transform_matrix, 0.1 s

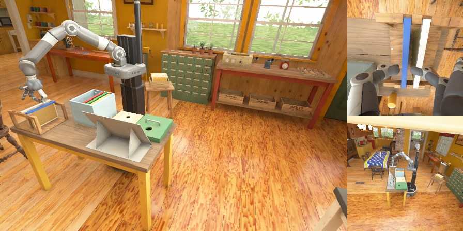R 681 -213 205, 1 0 -100, 22 -97 0, 24, tips 0 -25 158, 30 125 157, 0 23 160, -30 125 157. Base. Camera 1236 1311 844, -75 -44 -49, -53 85 4
matrix: 0.974 0.224 0.005 0.681 0.224 -0.974 0.001 -0.213 0.005 0.000 -1.000 0.205; gripper: 0.024; thumb: 0.000 -0.025 0.158; index: 0.030 0.125 0.157; middle: 0.000 0.023 0.160; ring: -0.030 0.125 0.157
base: 0.000 0.000 0.000

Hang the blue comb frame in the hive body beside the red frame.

matrix: 0.974 0.225 0.006 0.682 0.225 -0.974 0.001 -0.213 0.006 0.000 -1.000 0.201; gripper: 0.025; index: 0.030 0.124 0.157; ring: -0.030 0.125 0.156
